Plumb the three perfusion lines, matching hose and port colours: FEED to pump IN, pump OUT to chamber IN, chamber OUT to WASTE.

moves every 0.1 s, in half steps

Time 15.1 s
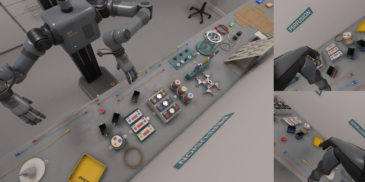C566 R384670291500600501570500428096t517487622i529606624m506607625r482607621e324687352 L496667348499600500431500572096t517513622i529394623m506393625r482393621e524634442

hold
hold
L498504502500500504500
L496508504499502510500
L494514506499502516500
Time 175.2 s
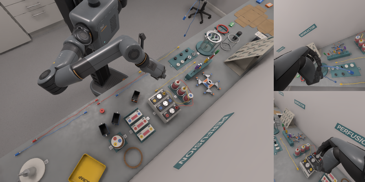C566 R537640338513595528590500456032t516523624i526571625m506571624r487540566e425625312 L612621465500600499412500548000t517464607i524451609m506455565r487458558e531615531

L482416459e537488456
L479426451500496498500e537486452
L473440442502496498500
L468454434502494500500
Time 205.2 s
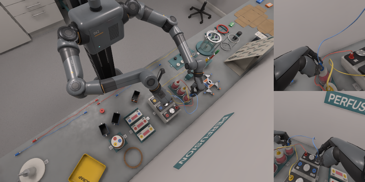C566 R561684320529593523562500421000t517543623i525562627m506534614r486543556e442650315 L620715341474591469439509578000t517452620i525434627m506466614r486457556e573660451

hold
hold
hold
L500526498e502498494
L500518500
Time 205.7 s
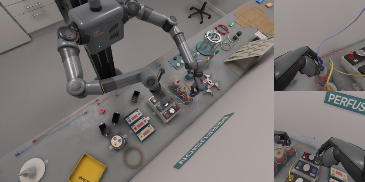C566 R561684320529593523562500421000t517543623i525562627m506534614r486543556e442650315 L620715341474592470439509579000t516452620i525434627m506466615r486457556e573659451

L498512500
L496510502
L496510506
R502502500 L496512506
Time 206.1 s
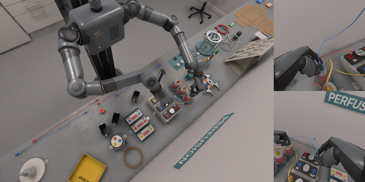C566 R562684319529593523562500421000t517543623i525562627m506534614r486543556e442650315 L620715341473592470439508579000t516452620i525434627m506466615r486457556e573659452

L496520506
L498530506
R504502500 L498536506
L498542504
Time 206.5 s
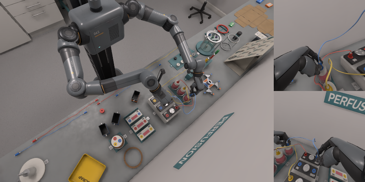C566 R561684320529593523562500421000t517543623i525562627m506534614r486543556e442650315 L619715341474591469439509579000t516451620i525433628m506466615r486457556e573659452

L500542504
R506504496
L498542504
hold
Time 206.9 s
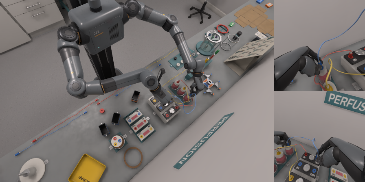C566 R561684320529593523562500421000t517543623i525562627m506534614r486543556e442650315 L619715342475591468439510578000t516451620i525433628m506466615r486457556e573660452

R504504496
R504504494 L498540502
L498532502506500502500
L498520500504500502500
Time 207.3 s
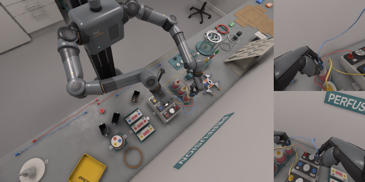C566 R561684320529593523562500421000t517543623i525562627m506534614r486543556e442650315 L619715342475591468439510578000t516451620i525433628m506466615r486457556e573660453

L500510500502502502500
L500502500500502500500
L500502498
hold
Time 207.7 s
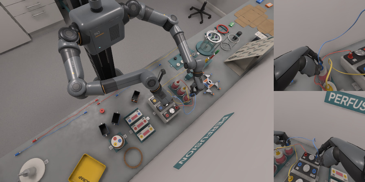C566 R562684319529593523562500421000t517543623i525562627m506534614r486543556e442650315 L619715341475591468439511579000t516451620i525434628m506466615r486457556e573659453

hold
L500502500
hold
Lt507470481i497532488m500505496
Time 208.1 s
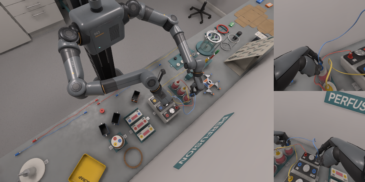C566 R562684319529593523562500421000t517543623i525562627m506534614r486543556e442650315 L619715341474591468439510579000t516451620i525433628m506466615r486457556e573659453

Lt502489495i499511498m500502499
Lt500501500i500499500m500499500
hold
Lt499501499i500499499m500497500
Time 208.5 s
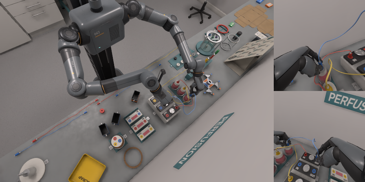C566 R562684319529593523562500421000t517543623i525562627m506534614r486543556e442650315 L619715341474591468439510579000t518453620i526430628m506465615r486457556e573659453

Lt498502500i500500499m500496501
Lt498507501i500499499m500490504r500501502
R500500502 Lt499516503i500499498m500477508r500501505
Li500502497m500475509r500501505
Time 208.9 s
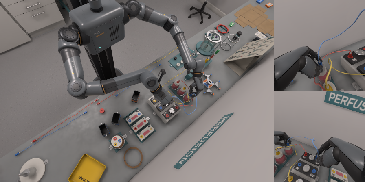C566 R562684319529593523562500421000t517543623i525562627m506534614r486543556e442650315 L619715341474591468439510579002t518459621i526429626m506453619r487458559e573659453

Lt499515503i500503497m500478507r500501505
R500500500 Li500504499m500489503r500501505
Lt500504501m500494502r500501505
hold
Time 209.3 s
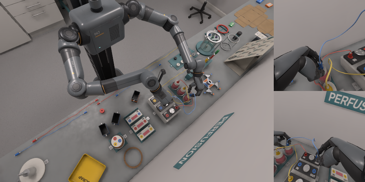C566 R562685319529593523562500421000t517543623i525562627m506534614r486543556e442650315 L619715341474591468439510579020t517471623i525432624m506436624r487459566e573659453

hold
Li500501500
L502498500
L502494500502500502500
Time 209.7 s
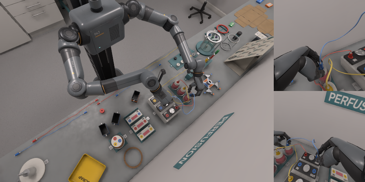C566 R562684319529593523562500421000t517543623i525562627m506534614r486543556e442650315 L620715341474591469439510579021t517471623i525433625m506435625r487459566e573659453

L504486496508498504500
R498500500 L504480492512498505500
R498500498 L505478490512500505500
L504480492510500505500i500501500
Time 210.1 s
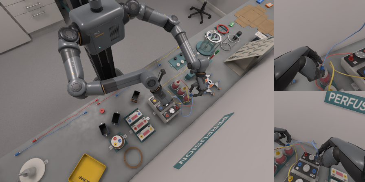C566 R562685319529593523562500421000t517543623i525562627m506534614r486543556e442650315 L621711340471592475439502579021t517471623i525433625m506435625r487459566e574657449

L504488498506500502500i500502500
L502496500
hold
hold
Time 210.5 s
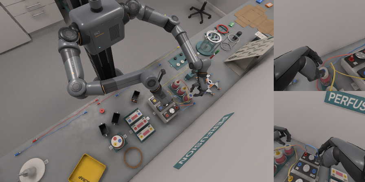C566 R562685319529593523562500421000t517543623i525562627m506534614r486543556e442650315 L621710340470593477439500579020t517471623i525435625m506435625r487459566e574656447

hold
hold
hold
hold
